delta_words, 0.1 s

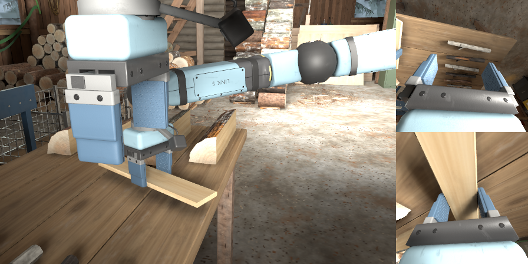R -100 295 652, 1 100 0, -65 0 -76, 59. L -67 96 312, 0 100 0, -26 0 -96, 94. Camera 333, 0 30 95, 100 1 0

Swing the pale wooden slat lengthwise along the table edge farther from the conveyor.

R left 10 up 1 near 23 cw 3 close 10 L right 0
